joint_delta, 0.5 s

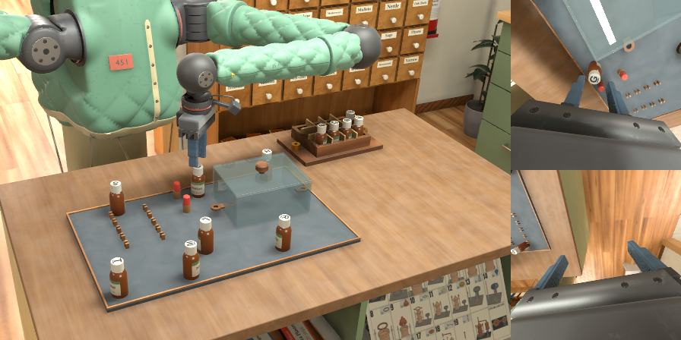R joints 0 111 10 107 112 -93 19, 598 -619 284, 0 0 -100, 0 -100 0, 110. L joints 94 25 -86 116 95 -93 -50, 609 -62 115, 1 0 -100, 63 -78 1, 40. Torso joints 529. Base. Camera 1794 -727 861, -71 50 -50, 56 83 4

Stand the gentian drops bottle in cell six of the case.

L494501491504490508501500 B500500500
